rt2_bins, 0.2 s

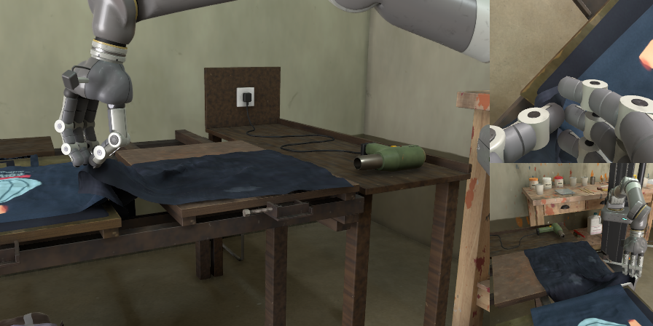R 859 206 122, 26 6 -96, 96 -9 25, 0, tips 0 -19 173, 30 -4 175, 0 2 178, -30 -3 176. Camera 336 964 302, 28 -94 -22, -96 -28 0

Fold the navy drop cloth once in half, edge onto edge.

0 111 114 153 131 137 108 255 128 128 128 128 128 128 128 128 128 128 128 128
